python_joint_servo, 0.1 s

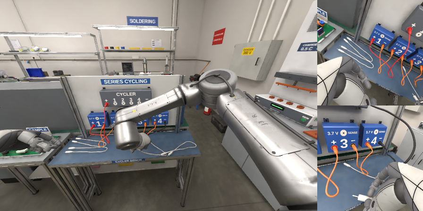R joints 107 25 -94 101 -108 83 -24, 553 77 895, 19 33 -92, 68 -72 -11, 0, tips 18 41 122, 20 62 124, 7 47 74, -11 44 65. L joints 58 120 -68 121 -49 38 -122, 463 344 1030, 6 -81 -58, -76 -41 50, 11, tips 17 -32 122, 18 -70 124, 6 -47 80, -11 -44 71. Torso joints 609. Base. Camera 146 -4 1340, 90 -7 -44, -8 -100 0
right.servo_j([1.873, 0.442, -1.633, 1.764, -1.891, 1.456, -0.424])
right.gripper.move(0.000)
right.move_thumb(0.018, 0.041, 0.122)
right.move_index(0.020, 0.062, 0.124)
right.move_middle(0.007, 0.047, 0.074)
right.move_ring(-0.011, 0.044, 0.065)
left.servo_j([1.015, 2.088, -1.191, 2.119, -0.853, 0.655, -2.134])
left.gripper.move(0.011)
left.move_thumb(0.017, -0.032, 0.122)
left.move_index(0.018, -0.070, 0.124)
left.move_middle(0.006, -0.047, 0.080)
left.move_ring(-0.011, -0.044, 0.071)
torso.move(0.609)
base.move(0.000, 0.000, 0.000)

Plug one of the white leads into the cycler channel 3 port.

right.servo_j([1.925, 0.433, -1.565, 1.816, -1.786, 1.557, -0.246])
right.move_thumb(0.020, 0.059, 0.114)
right.move_index(0.022, 0.045, 0.114)
right.move_middle(0.007, 0.047, 0.073)
right.move_ring(-0.011, 0.044, 0.066)
left.servo_j([1.014, 2.088, -1.191, 2.119, -0.854, 0.655, -2.133])
left.gripper.move(0.010)
left.move_thumb(0.016, -0.031, 0.122)
left.move_ring(-0.011, -0.044, 0.070)
